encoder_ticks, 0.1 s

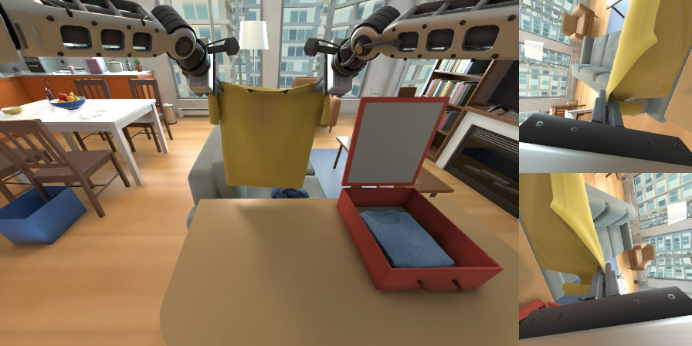R joints 126 26 -124 68 -84 36 -48, 704 -163 443, 82 18 -54, 55 0 83, 3. L joints 125 20 -123 66 93 -38 139, 704 115 444, 82 -17 -54, -55 0 -83, 3. Torso joints 431. Base. Head 0 34. Camera 129 0 542, 83 0 -56, 0 -100 0
3476,2346,638,2827,1093,2460,1501,3,3469,2273,647,2804,3109,1618,3625,3,431,0,0,2048,2049,2439

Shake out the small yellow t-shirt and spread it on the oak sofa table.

3465,2354,613,2863,1044,2425,1559,6,3455,2282,629,2842,3053,1647,3686,0,431,0,0,2048,2049,2439
